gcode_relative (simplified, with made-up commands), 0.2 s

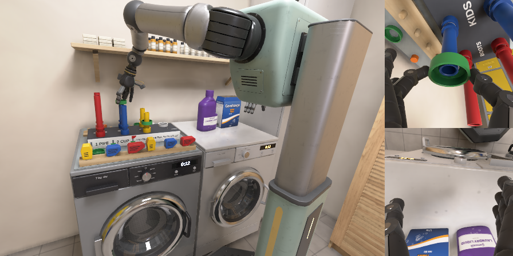R 325 -351 211, 0 0 -100, 0 100 0, 126, tips 0 -75 145, 23 74 147, 0 74 147, -23 74 147. L 725 323 230, 22 27 -94, -77 64 0, 52, tips 0 36 145, 23 -78 145, 0 -33 146, -23 -78 144. Base. Camera -304 613 409, 75 -58 -30, -59 -80 6

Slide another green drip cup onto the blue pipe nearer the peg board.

T2 G91 G1 X-0.6 Y-0.5 Z-11.7 A0.5 B0.0 C0.0 S36.8
T2 M100 (thumb) 0.0 3.8 0.0
T2 M100 (middle) 0.0 -6.4 1.9
